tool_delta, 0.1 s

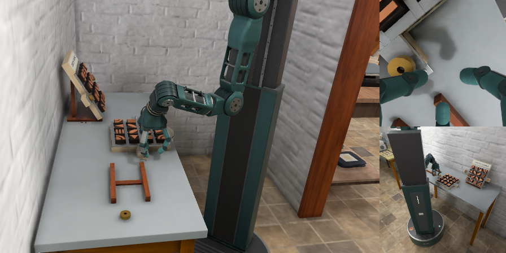R -83 585 1088, 0 100 0, 60 0 -80, 45, tips 0 -29 151, 28 16 153, -27 16 152. Base. Camera 637, 4 41 91, 100 -9 0

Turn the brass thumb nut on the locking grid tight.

R478487500499500500501t500499500i499500500m499500501 B500500500
